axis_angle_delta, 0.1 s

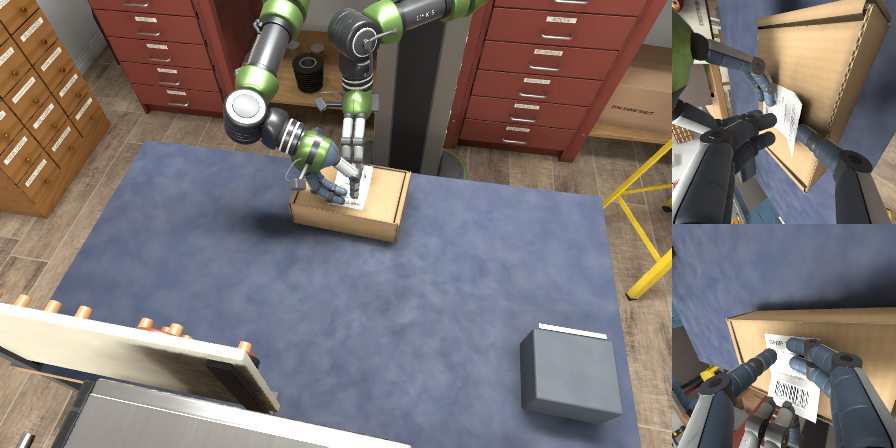R 568 -50 84, 0 50 -87, -1 -87 -50, 11, tips 0 -16 145, 12 11 146, -12 13 146. L 499 -48 96, 73 14 -67, -67 -1 -74, 19, tips 0 20 146, 12 -16 146, -12 -16 146. Base. Camera 1080 101 764, -53 -18 -83, -27 96 -4

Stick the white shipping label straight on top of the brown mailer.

right position: -1.7 0.0 -0.7; gripper: 3.1; thumb: 0.0 0.0 0.0; index: 0.0 2.0 0.5; middle: 0.0 2.1 0.5
left position: -2.0 2.4 1.9; rotation: 0.29 0.96 0.01 0.5; gripper: 5.0; thumb: 0.0 1.7 -0.2; index: 0.0 -1.7 0.0; middle: 0.0 -1.7 0.0
base: 0.0 0.0 0.0
